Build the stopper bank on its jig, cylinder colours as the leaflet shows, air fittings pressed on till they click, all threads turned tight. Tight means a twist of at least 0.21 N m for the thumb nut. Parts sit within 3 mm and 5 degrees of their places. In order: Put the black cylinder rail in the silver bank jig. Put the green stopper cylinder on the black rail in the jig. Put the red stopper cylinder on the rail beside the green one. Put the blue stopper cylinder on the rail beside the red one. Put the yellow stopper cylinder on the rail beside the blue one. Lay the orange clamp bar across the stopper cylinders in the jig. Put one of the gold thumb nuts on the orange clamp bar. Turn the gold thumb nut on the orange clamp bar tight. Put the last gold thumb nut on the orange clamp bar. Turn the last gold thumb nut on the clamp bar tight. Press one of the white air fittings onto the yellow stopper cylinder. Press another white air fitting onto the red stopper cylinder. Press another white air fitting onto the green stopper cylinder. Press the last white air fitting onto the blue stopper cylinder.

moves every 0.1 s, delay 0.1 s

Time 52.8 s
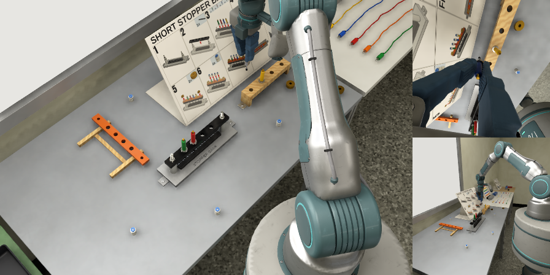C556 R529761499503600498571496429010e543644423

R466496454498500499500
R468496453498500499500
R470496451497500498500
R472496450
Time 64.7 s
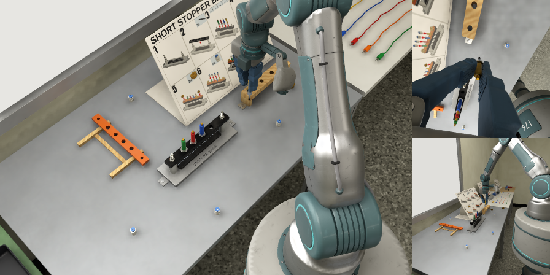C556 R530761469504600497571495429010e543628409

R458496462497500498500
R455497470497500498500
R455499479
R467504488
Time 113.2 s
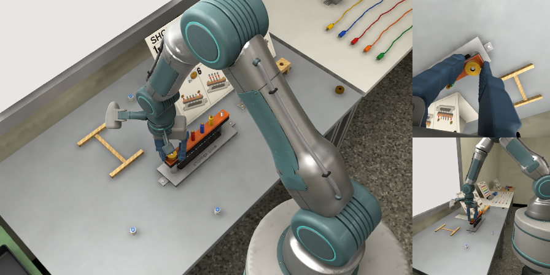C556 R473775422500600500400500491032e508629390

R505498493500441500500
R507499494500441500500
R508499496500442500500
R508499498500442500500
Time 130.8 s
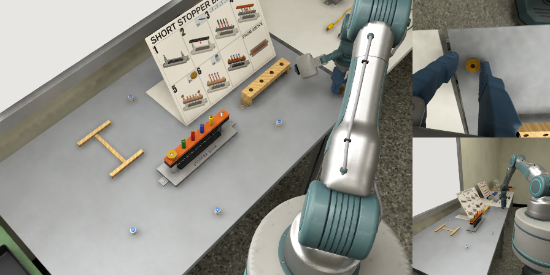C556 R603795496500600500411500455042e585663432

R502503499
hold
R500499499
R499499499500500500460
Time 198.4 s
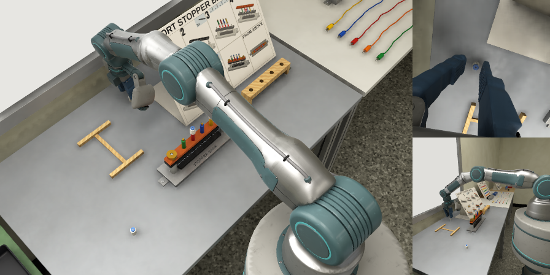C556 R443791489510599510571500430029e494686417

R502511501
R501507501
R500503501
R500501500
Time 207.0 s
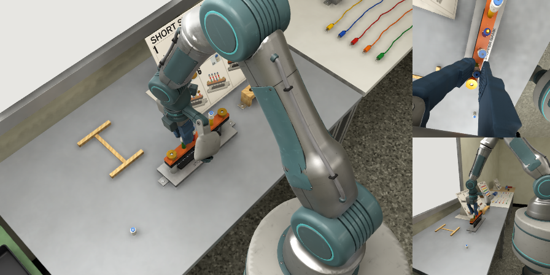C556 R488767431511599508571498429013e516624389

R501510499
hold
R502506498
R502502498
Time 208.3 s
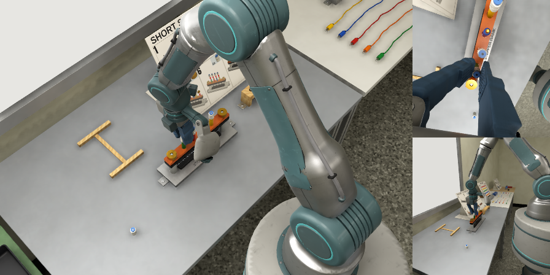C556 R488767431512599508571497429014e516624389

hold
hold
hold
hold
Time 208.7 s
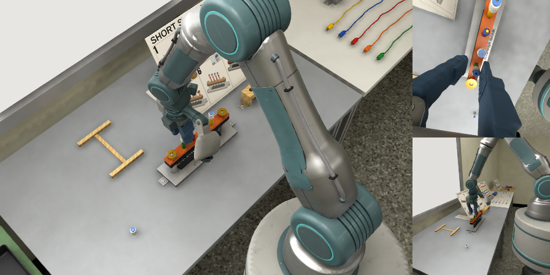C556 R488767431512599508571497429026e516624388

R502493499
R502486498
R500478496500500501500
R496474492
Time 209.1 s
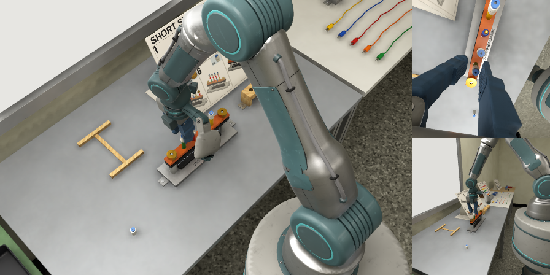C556 R488764431512599508571497429026e517622387

R487485478499500501500
R478501464498500501500
R474513457498500502500
R474519456498500503500
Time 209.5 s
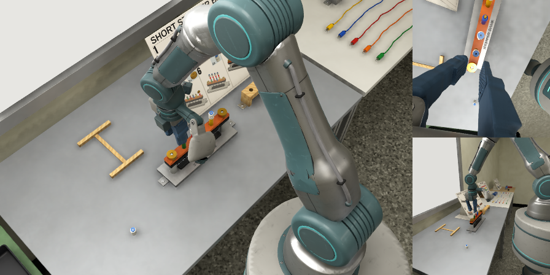C556 R483759422510599507571498429026e517619380

R475521456498500504500
R476522456498500503500
R476521456497500503500
R475521456497500504500
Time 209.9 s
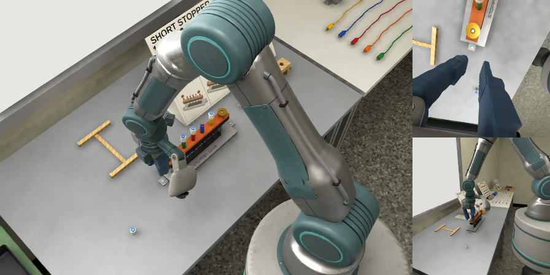C556 R471767404507600505571499429026e508622375

R475521456498500504500
R476522456498500504500
R477523459497500503500
R480522465498500503500
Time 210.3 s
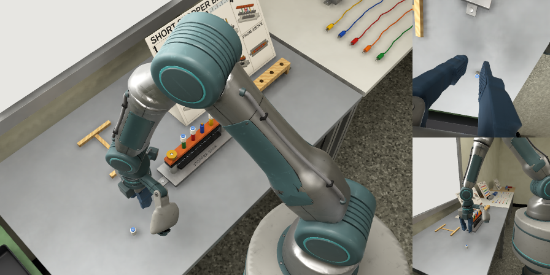C556 R460777386502600503571500429026e497627368

R487519477
R494515488499500502500
R499508496
R501502499
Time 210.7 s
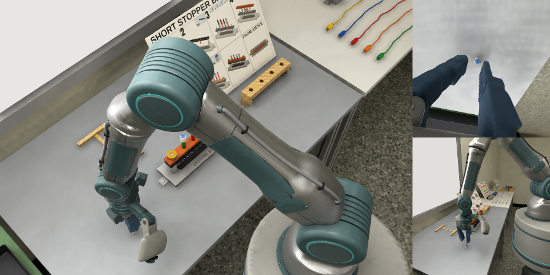C556 R454785375500600501571501429026e489634364

hold
hold
hold
hold
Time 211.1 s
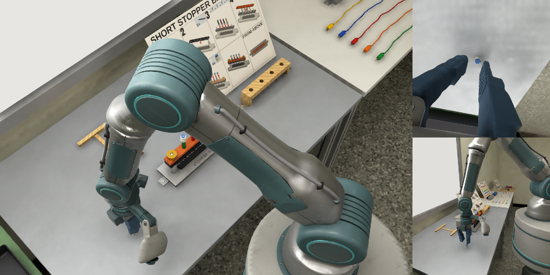C556 R454786375500600501571501429026e488634364

hold
R501499501
hold
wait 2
R502504499
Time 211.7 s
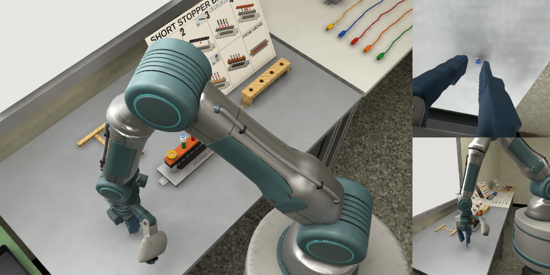C556 R454786376500600501571501429026e488634364

R503511499
R502517500
R502519500
R502517500
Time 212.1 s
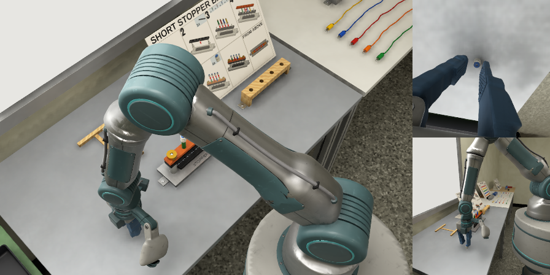C556 R454792375500600501571501429026e485637365

R502513500
R500507501
R500503501
R500500501
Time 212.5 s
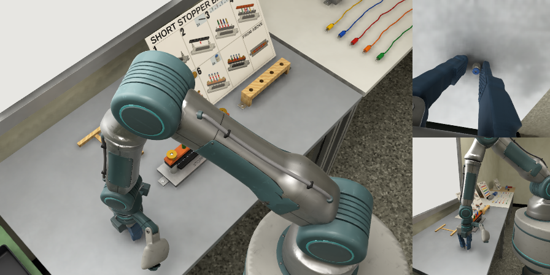C556 R454797376500600501571501429026e482642366

hold
R500499500499500500474
R501499500
R501499500
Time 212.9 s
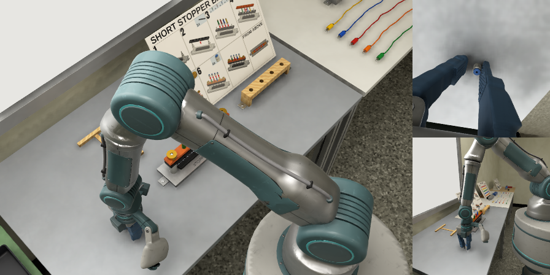C556 R453797376500600500571500429026e481643367

hold
hold
hold
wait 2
R501493500
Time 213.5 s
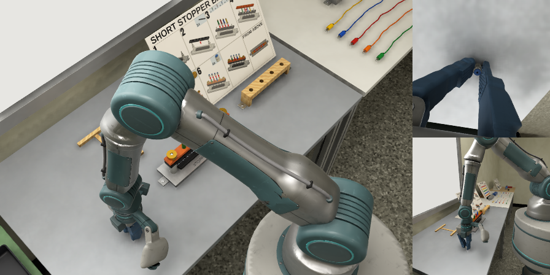C556 R453797376500600500571500429013e481643367

R501487502500500499500
R500480509500500497500
R500477518499500494500
R501475532497500492500
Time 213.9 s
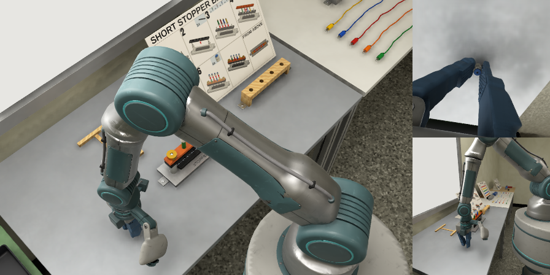C556 R453793377502600500571499429013e484640367

R503475542497501491500
R505476548497502492500
R507478549498501494500
R511479549499501498500
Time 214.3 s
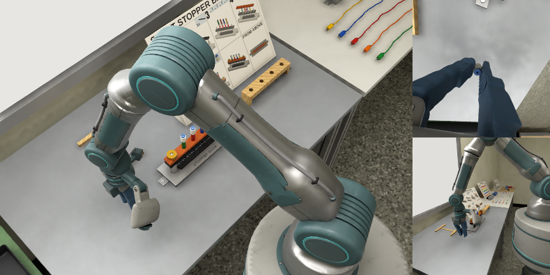C556 R454783393513599494569487429013e489638376

R514478548
R519477547500501500500
R522477544499501498500
R525476542498500498500
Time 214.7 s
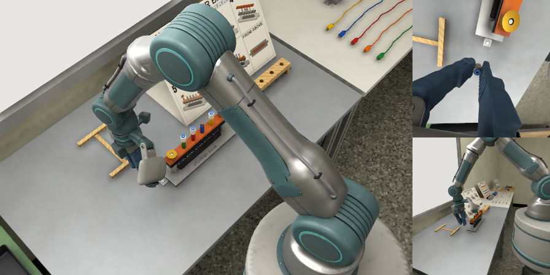C556 R460774414515599492568484428013e498635386

R529476540497500498500
R533476538497500498500
R536477534497500498500
R540478529497499499500
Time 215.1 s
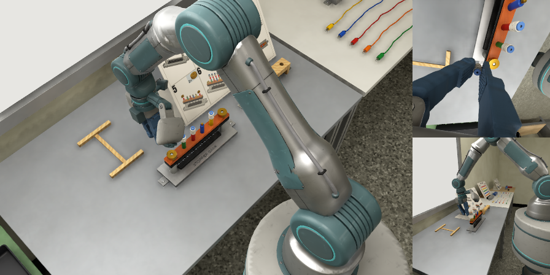C556 R472764431517598487567479429013e507632394

R544481524497499499500
R544492517498499500500
R541505509499499500500
R528512501499499499500
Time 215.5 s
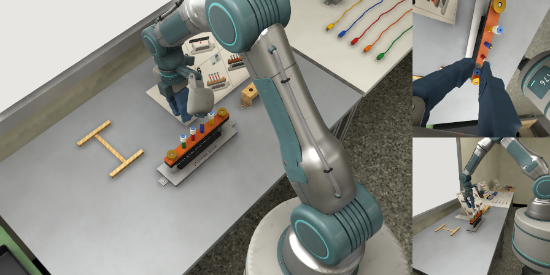C556 R489757442517597483568476431013e519629398

R514512497
R504508496
hold
hold
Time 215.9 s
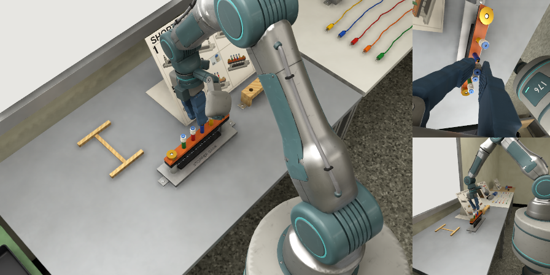C556 R497762442518597482569475432013e521629401

hold
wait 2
R500499498
hold
hold
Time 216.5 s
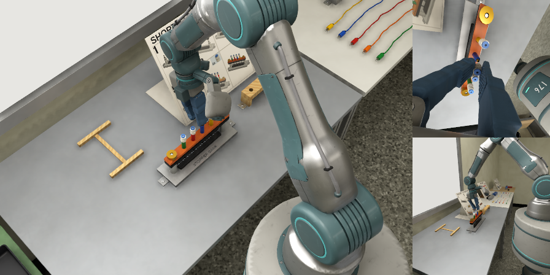C556 R497762442518597482569475432013e521629401

hold
R502501501501500501500
R504503503
R504505502501500502500
R503506501
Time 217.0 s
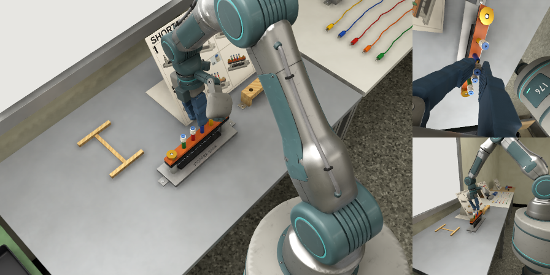C556 R498763442517597483569476432013e521630401

R502504499
R501502499
R501501498
hold
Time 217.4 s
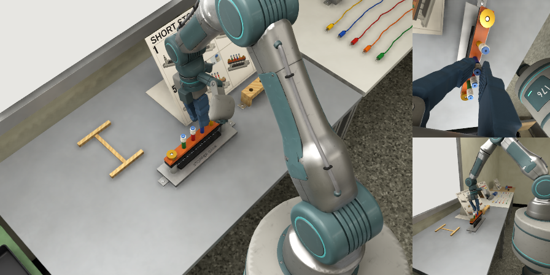C556 R498765443516597483569477431013e521630402

R502499497501500501500
R502499497502500502500
R501499498505500505500
R500500498508500508500
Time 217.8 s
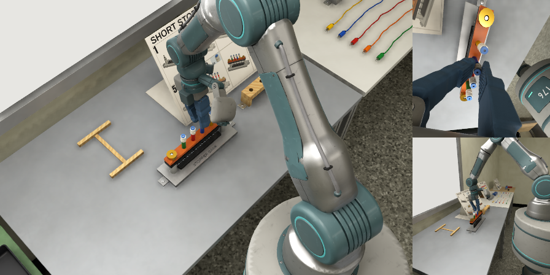C556 R499766442514598485569479431013e522629401

R500500499508500508500
R501500500507500507500
R501500500504500505500
R500500500502500503500
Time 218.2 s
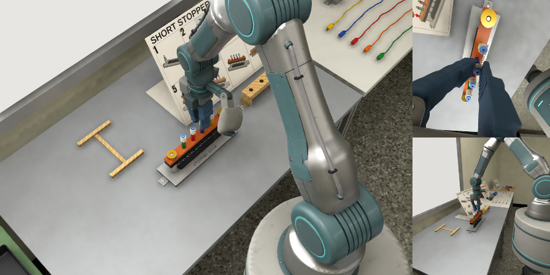C556 R499766442504600496571495430013e525625398

R499499500501500501500
R500499499
hold
hold
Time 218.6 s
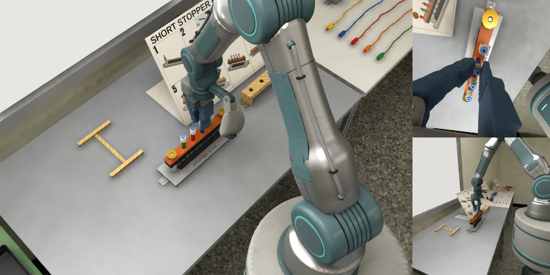C556 R499767443501600498571498429013e526625398

R500501499
R500504499
R500505499
R500505499
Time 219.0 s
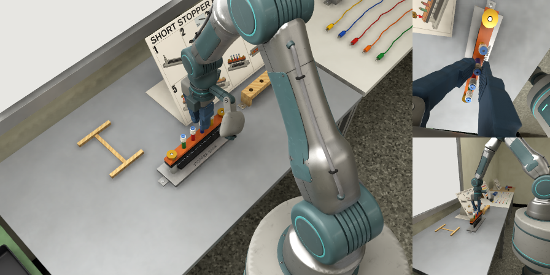C556 R499768443501600498571498429013e526625398

R500508499
R501510499
R501511498
R501509498
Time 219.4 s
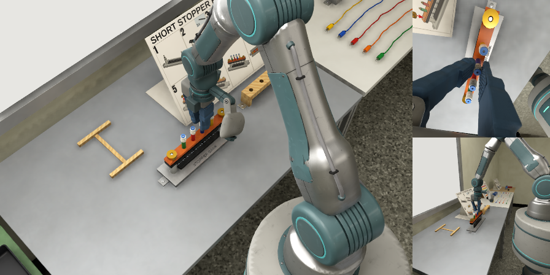C556 R499768443501600499571499430013e525625399

R501506498
R501502498
R501499498
R500496499
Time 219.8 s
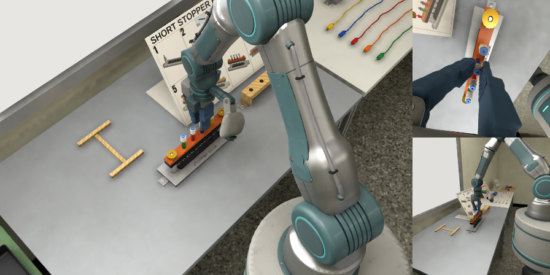C556 R499768443501600498571498430013e526625398

hold
hold
R501496498501500501513
hold
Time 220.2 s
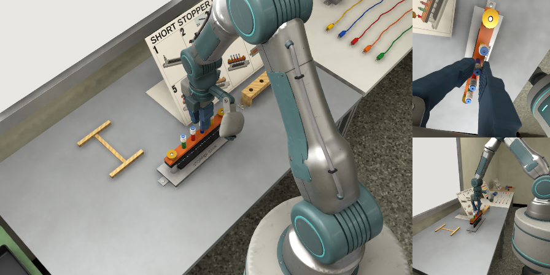C556 R499768443501600498571498430013e526625398

R500496499500500500500
hold
hold
R501499499
